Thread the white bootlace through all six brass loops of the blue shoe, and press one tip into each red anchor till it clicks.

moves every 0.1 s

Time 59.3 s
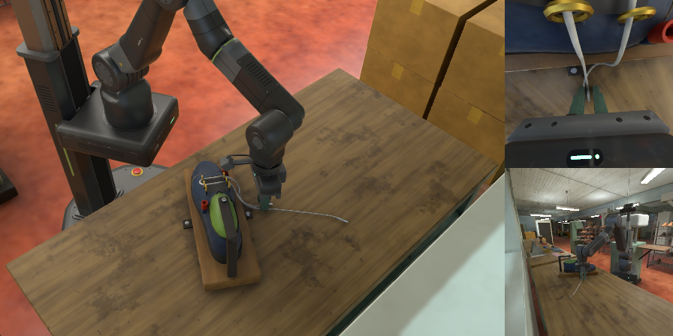C547 R514736436500600500479500598014e466627497

hold
R497501501
R493503499
R489504497500499501500
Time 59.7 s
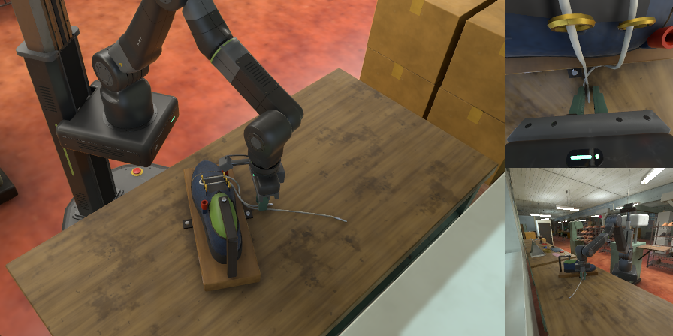C547 R513736435500600500478500598014e465627497

R491504498
R495504500501500501486
hold
hold
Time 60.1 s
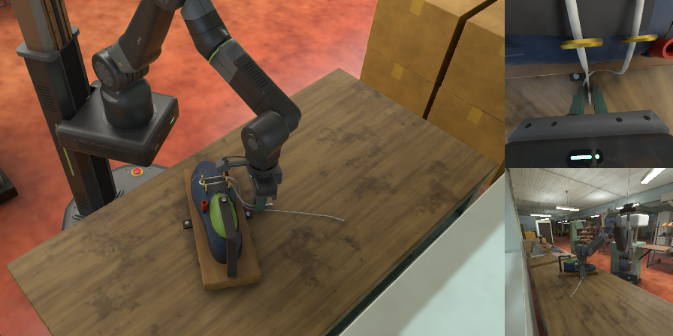C547 R512736435500600500478500597014e465627496

hold
hold
hold
hold
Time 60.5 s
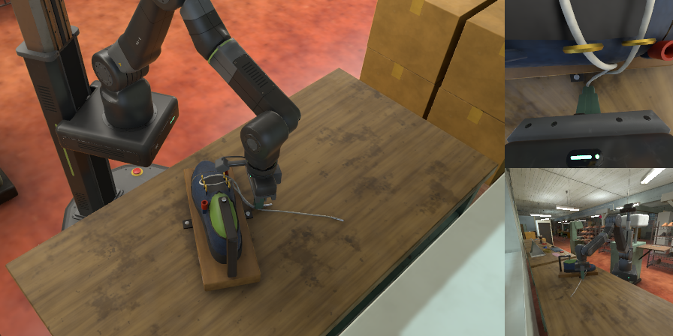C547 R511736434500600500478500598000e464627496

hold
hold
hold
hold
